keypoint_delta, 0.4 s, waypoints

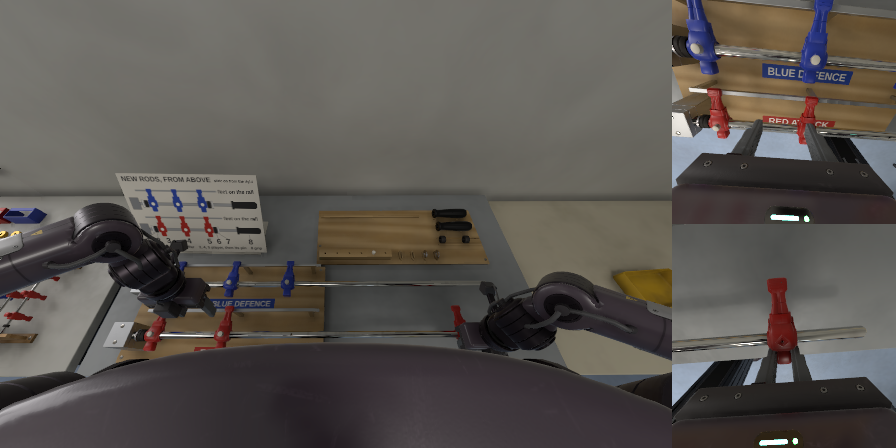R 320 629 70, 0 100 -4, 100 0 1, 19. L -331 568 133, 0 99 -14, 100 0 0, 60. Base. Head 0 56. Camera 712, 0 83 56, 100 0 0

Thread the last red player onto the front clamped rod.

R401496500506500500491500501 L498501501502498498502499498 B500500500 E500500
